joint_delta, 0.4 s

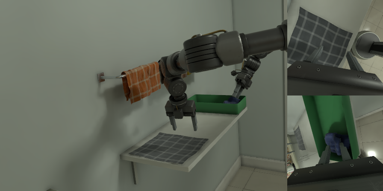R joints 81 59 -111 89 -27 16 129, 574 -345 887, 30 56 -77, 1 -81 -58, 31. L joints 85 36 -99 81 -61 8 58, 598 228 911, 6 -33 -94, -98 -19 0, 76. Torso joints 784. Base. Camera 41 1253 1339, 57 -79 -23, -82 -56 -12

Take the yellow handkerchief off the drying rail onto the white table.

R551518484525451502506500 L500500500498500501499500 B500500500
